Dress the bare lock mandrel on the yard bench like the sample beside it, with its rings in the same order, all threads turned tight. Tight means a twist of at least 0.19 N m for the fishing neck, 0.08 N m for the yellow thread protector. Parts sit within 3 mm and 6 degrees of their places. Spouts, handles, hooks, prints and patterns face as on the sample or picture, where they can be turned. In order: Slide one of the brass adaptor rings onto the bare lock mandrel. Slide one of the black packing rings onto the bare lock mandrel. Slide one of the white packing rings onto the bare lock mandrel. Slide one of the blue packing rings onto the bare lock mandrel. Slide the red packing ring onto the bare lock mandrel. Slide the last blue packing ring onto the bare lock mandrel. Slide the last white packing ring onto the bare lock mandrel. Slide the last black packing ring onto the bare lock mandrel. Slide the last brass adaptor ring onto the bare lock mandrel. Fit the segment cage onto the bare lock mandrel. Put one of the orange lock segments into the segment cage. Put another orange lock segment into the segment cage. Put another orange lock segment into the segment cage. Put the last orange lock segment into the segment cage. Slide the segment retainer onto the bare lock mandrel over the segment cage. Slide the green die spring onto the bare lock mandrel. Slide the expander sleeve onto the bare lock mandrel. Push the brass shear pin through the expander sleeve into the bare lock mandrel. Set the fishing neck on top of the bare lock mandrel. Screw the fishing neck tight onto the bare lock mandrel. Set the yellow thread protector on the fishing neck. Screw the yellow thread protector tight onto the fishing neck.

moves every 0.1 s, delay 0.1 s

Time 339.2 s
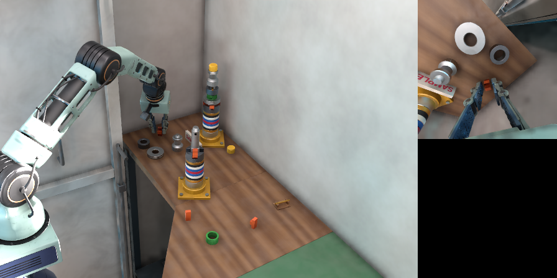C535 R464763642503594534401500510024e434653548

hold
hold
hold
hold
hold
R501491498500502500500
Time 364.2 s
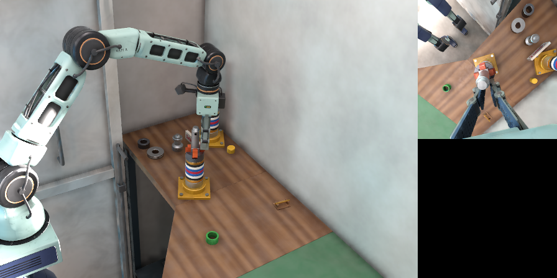C535 R505726571498600500499500600014e432633529

R500506500
R500505500
R500504500
hold
R500503500500500500500
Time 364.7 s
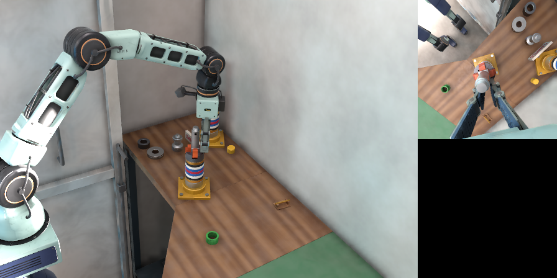C535 R505729571498600500499500600014e433634530

R500500500
hold
hold
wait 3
R500501500500500500510
hold
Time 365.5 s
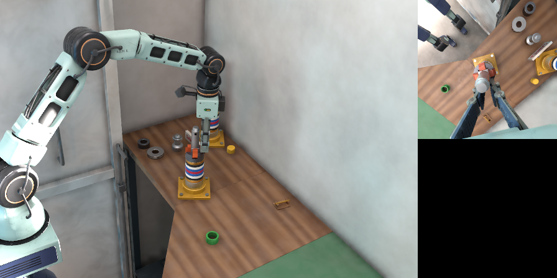C535 R505729571498600500499500600014e433633530

hold
hold
R502495500
R506487500
R510479503500498499507
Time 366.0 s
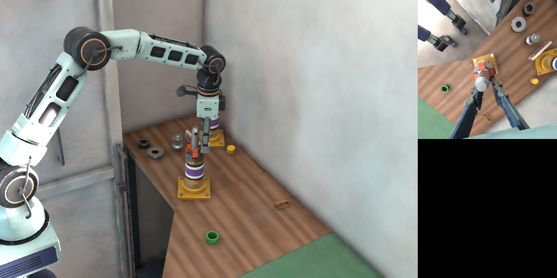C535 R505728571498600500499500600024e433634530

R513473508500496498500
R507482519501490496513
R496502533501481493500
R487518543502475490506
R483523546504472489500
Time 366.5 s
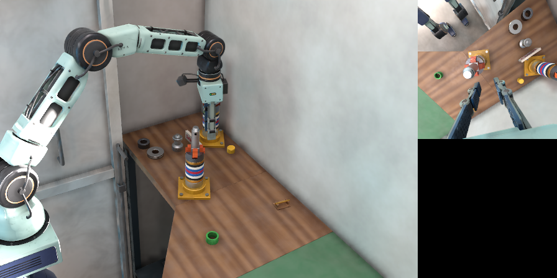C535 R508722582506600502477500597039e433635531

R481522542505472490506
R478522539506472491500
R473522536507472491507
R468522531509472492500
R464521525509473493507
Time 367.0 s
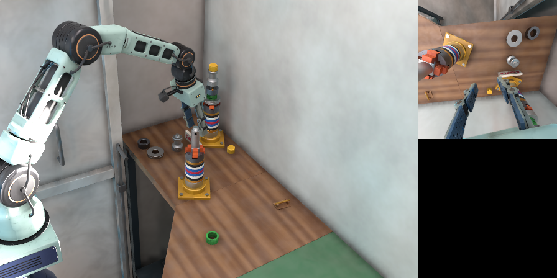C535 R496734604520596519431500572056e426632534

R460522519510473494500
R456523514510472495506
R455523509510473496500
R457524507511474498506
R461526506510474499500
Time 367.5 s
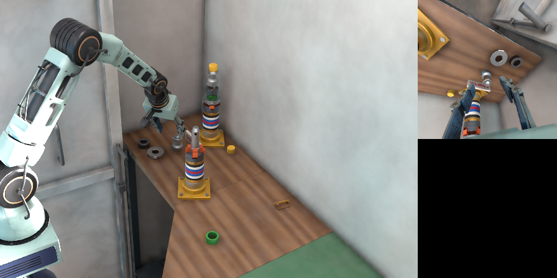C535 R473747614514588545404501528069e428628526

R472523504509478500503
R483519503507484501500
R493512501504491502500
R498505501502496501500
R500501500
